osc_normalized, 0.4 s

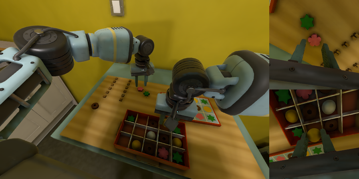R 423 -49 70, 0 0 -100, 0 100 0, 31. L 627 98 59, 0 0 -100, -39 92 0, 39. Base. Head 15 44. Camera 219 22 410, 70 19 -69, 27 -96 0

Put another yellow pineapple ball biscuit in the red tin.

[-0.001, -0.001, -0.069, 0.000, 0.000, 0.000, 0.46, -0.001, 0.001, -0.151, 0.000, -0.001, -0.014, 0.30, 0.000, 0.000, 0.000, 0.000, 0.000]
